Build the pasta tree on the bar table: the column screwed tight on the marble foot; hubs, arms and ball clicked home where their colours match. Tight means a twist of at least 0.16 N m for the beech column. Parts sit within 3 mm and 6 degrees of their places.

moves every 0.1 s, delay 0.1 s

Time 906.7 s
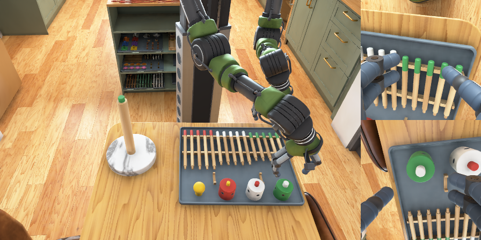C544 R583669372500600500400500501066t500458645i512541647m488541646e524614449 L581679441479598500598521499050t500534645i512467647m488467647e592642523

hold
hold
hold
R501507501 L500503501499501500500
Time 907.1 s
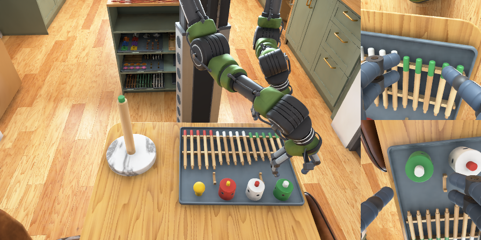C544 R583669372500600500400500502066t500458645i512541647m488541646e524614449 L580679441479598500598521499050t500534645i512467647m488467647e592642523

R502514500 L500508500498502500500
R502521500 L501514500
R502521499 L501517499499500500500
R501515500 L502517499500499500500
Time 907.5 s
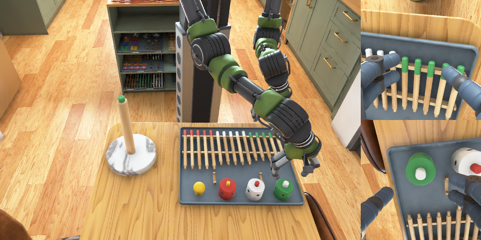C544 R584673372500600500400500501066t500458645i512541647m488541646e524614448 L580681440479598500598521497050t500534645i512467647m488467647e592642524

L501515500501498500500
L501509500501498500500
L500504501
hold
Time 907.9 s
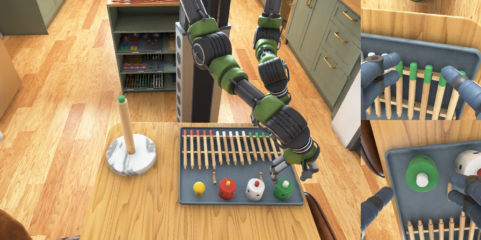C544 R584677371500600500400500501066t500458645i512541647m488541646e525613448 L581687440479598500598521499050t500534645i512467647m488467647e592642524

hold
R499503501500499500500
R499507501
R498513501
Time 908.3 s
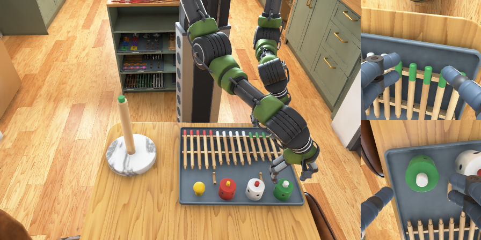C544 R584678371500600500400500501066t500458645i512541647m488541646e525613448 L581687440479598500598521500050t500534645i512467647m488467647e592642524

R498517502
R498521502
R499521501
R499517501
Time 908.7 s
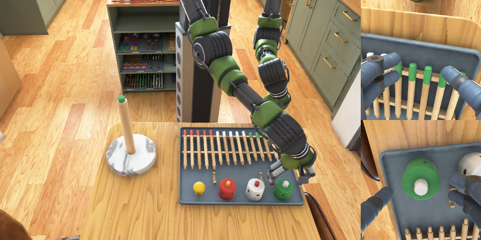C544 R584684371500600500400500501066t500458645i512541647m488541646e525612447 L581687440479598500598521500050t500534645i512467647m488467647e592642524

R499512501t500504500i500496500m500496500
R499507502t500505500i500495500m500495500
R499504502t500505500i500495500m500495500
R500501502t500505500i500495500m500495500
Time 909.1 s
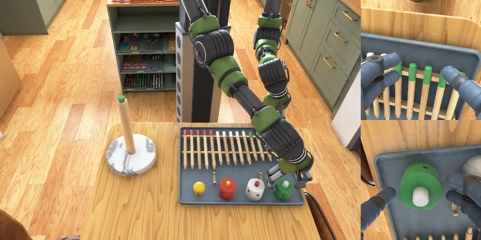C544 R583688371500600500400500501059t500461645i512538647m488537646e526610445 L581687440479598500598521500050t500534645i512467647m488467647e592642524

Rt500505500i500495500m500495500
Rt500505500i500495500m500495500
Rt500505500i500495500m500495500
Rt500500501i500495500m500495500
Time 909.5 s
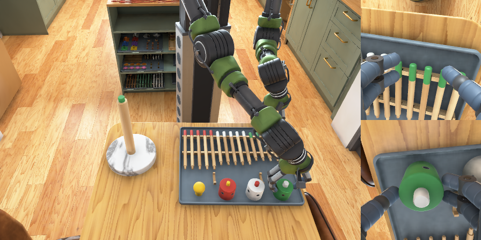C544 R584689371500600500400500501048t500467645i512532647m488532646e526609445 L581687440479598500598521500050t500534645i512467647m488467647e592642524

Rt500501500i500499500m500499500
Rt500513497i500491498m500492498
R499498502t500526491i500483495m500483495
R499495502t500532487i500475492m500476492
R499489501t500530488
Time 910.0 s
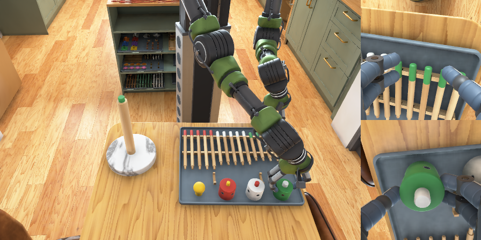C544 R584689371500600500400500501043t500470644i512531646m488530646e526610445 L581687440479598500598521500050t500534645i512467647m488467647e592642524

R500478501t500530489i500473492m500474492
R499468501501501498500
R498459500502505492500
R495456498504510485500
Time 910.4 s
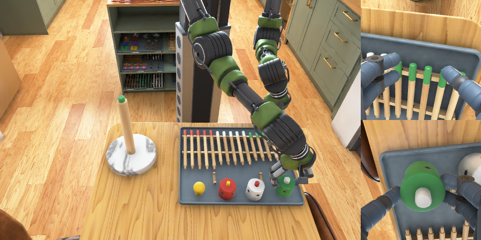C544 R584682371501600500400501501043t500471644i512531646m488530646e525612447 L581687440479598500598521500050t500534645i512467647m488467647e592642524

R491458496506516473500
R487461494509522463500
R483463494510527455500
R481462494511530451500
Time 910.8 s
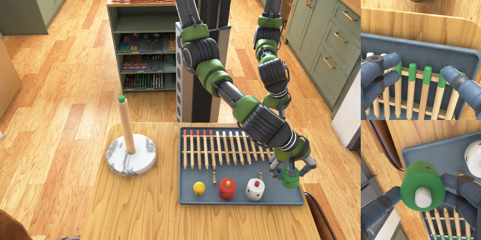C544 R582668369532595504407530521043t500471644i512531646m488530646e517619451 L581687440479598500598521500050t500534645i512467647m488467647e592642524

R480461496512532450500
R480460497513532450500
R479460498516532451500
R478460499518532452500
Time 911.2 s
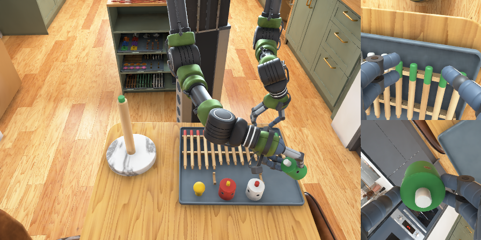C544 R577655368577563495449567554043t500471644i512531646m488530646e504631462 L581687440479598500598521500050t500534645i512467647m488467647e592642524

R477461500521530454500
R478464500522527456500
R481471500519521464500
R486480501515515474500
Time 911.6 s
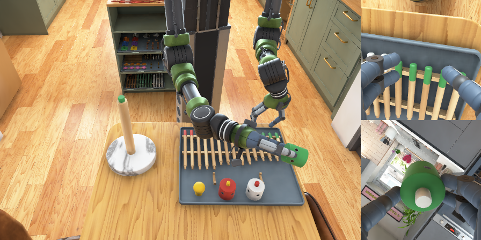C544 R570641367595521475506564577042t500471644i512531646m488530646e499638477 L581687440479598500598521500050t500534645i512467647m488467647e592642524

R492489501509508485500
hold
R499498501502501497500
hold
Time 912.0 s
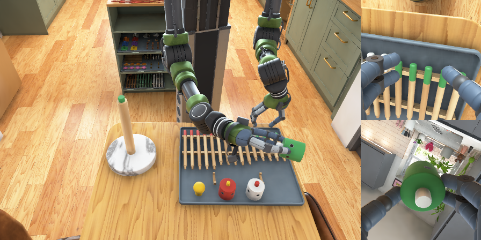C544 R567637366594507468524553582042t500471644i512531646m488530646e498641483 L581687440479598500598521500050t500534645i512467647m488467647e592642524

hold
hold
L500505501
L499511501
L499516501
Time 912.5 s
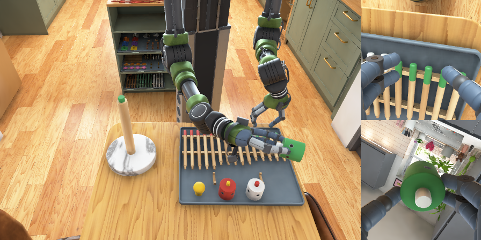C544 R567637367594507468525552582042t500471644i512531646m488530646e498641483 L581687440479598500598521500050t500534645i512467647m488467647e592642524

L499516500
L499511494
L499506486
L500501479
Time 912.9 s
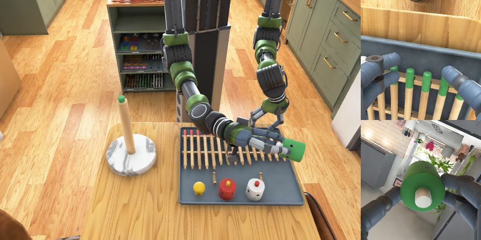C544 R567637366594507468524552582042t500471644i512531646m488530646e498641483 L580692439479598500598521500050t500534645i512467647m488467647e592642524

L500500475
L500499473
L500499472
L500499472
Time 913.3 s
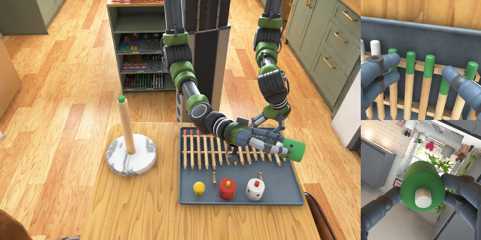C544 R567637366594507468524552582042t500471644i512531646m488530646e498641483 L580693431479598500598521500050t500534645i512467647m488467647e591640516

L500499472
L500499474
L501498477
L501493485500500499500
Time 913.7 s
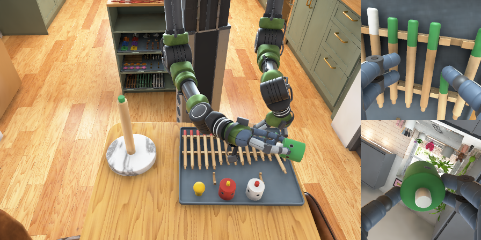C544 R567637366594507468524552582042t500471644i512531646m488530646e498641483 L580693422479598500598521500050t500534645i512467647m488467647e590637507

L502487490t500496500i500505500m500504500
L505486484499500495500t500488500i500512500m500512500
L510489473499500492500t500488500i500513500m500512500
L514493462500500489500t500488500i500513500m500512500
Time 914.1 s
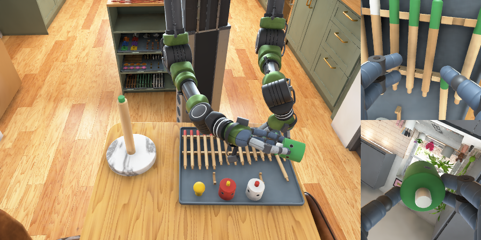C544 R567637366594507468524552582042t500471644i512531646m488530646e498641483 L581690417481598500598519500042t500530645i512472647m488471647e589635502

L516496456500500487500t500497499i500503499m500502499
L515498457500500487500t500488496i500510497m500510497
L513498464499500489500t500496500i500504500m500505500
L509498477499500493500m500503501
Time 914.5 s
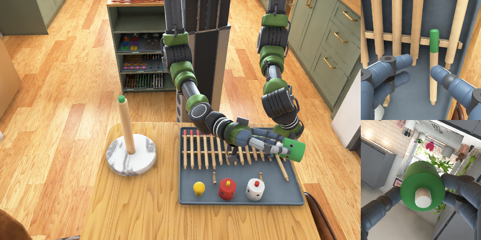C544 R567637366594507468525552582042t500471644i512531646m488530646e498641483 L586689403494600501600506500020t500519644i512483646m488481646e586626488

Rt500529490i500473491 Lt500502502i500498501m500499501
Lt500490496i500508497m500507497
Lt500499500i500501500m500501500
Lt500496498i500505498m500504499
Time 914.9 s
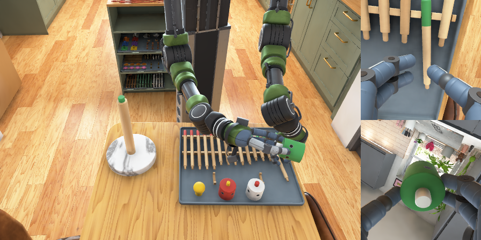C544 R567637366594507468525552582043t500471644i512531646m488530646e498641483 L588688396500600500600500500011t500514644i512487646m488485646e585620482

Lt500505503i500496502m500498502
Lt500503502i500497501
hold
L501498502
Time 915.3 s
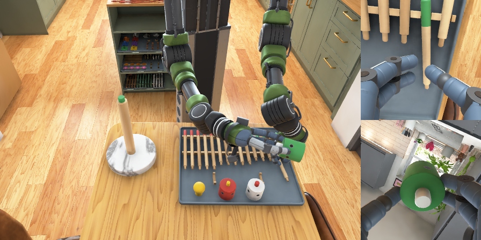C544 R567637366594507468524552582043t500471644i512530646m488530646e498641483 L588688397500600500600500500011t500514645i512487646m488486646e585620482

hold
hold
hold
hold
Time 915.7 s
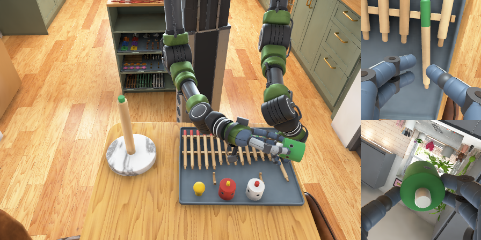C544 R567637367594507468524552582043t500471644i512530646m488530646e498641483 L588688397500600500600500500012t500515646i512486646m488486647e585620482

L503506503500496500500
L504513504500492500500
L506519505500490499500
L505521504500490499500
L504519503
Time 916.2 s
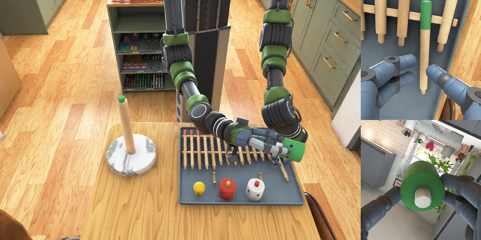C544 R567637366594507468524552582043t500471644i512530646m488530646e498641483 L589692397500600500600500506012t500515646i512486646m488486647e585619480

L502515503t500496500i500504500m500504500
L501510502t500495500i500505500m500505500
L501506502t500497500m500505500
Lt500494497i500504498m500505498
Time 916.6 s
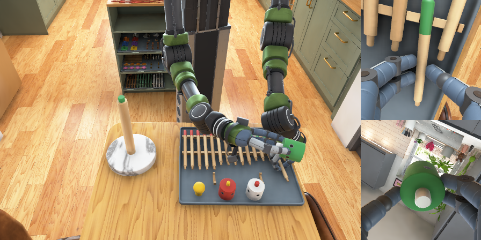C544 R567637366594507468524552582043t500471644i512530646m488530646e498641483 L590697397501600500599499512009t500514646i512487647m488487647e585617478

L501506503t500482491i500513494m500513494
L501503502t500472483i500521489m500521489
L501498502501500501500t500471483i500522489m500523489
L502488502
